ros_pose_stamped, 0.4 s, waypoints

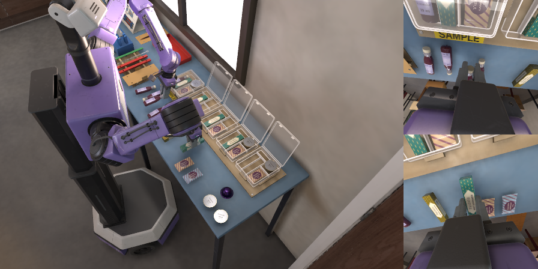R 365 -95 66, 1 0 -100, 28 -96 0, 24. L 302 217 62, -24 -6 -97, 24 -97 0, 16. Base. Camera 216 -845 1186, 14 56 -81, 97 -26 -1
right_pose: {position: {x: 0.3647, y: -0.0950, z: 0.0657}, orientation: {x: -0.990, y: -0.140, z: -0.003, w: 0.001}}
right_gripper: {position: 0.0242}
left_pose: {position: {x: 0.3022, y: 0.2166, z: 0.0621}, orientation: {x: 0.985, y: 0.119, z: -0.122, w: 0.013}}
left_gripper: {position: 0.0164}
base: {forward: 0.0000, left: 0.0000, turn_left: 0.000}

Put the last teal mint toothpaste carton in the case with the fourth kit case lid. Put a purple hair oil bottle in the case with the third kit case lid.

right_pose: {position: {x: 0.4623, y: -0.1615, z: 0.0801}, orientation: {x: -0.989, y: -0.148, z: 0.000, w: 0.000}}
right_gripper: {position: 0.0193}
left_pose: {position: {x: 0.4211, y: 0.0981, z: 0.0954}, orientation: {x: 0.988, y: 0.138, z: -0.067, w: 0.005}}
left_gripper: {position: 0.0104}
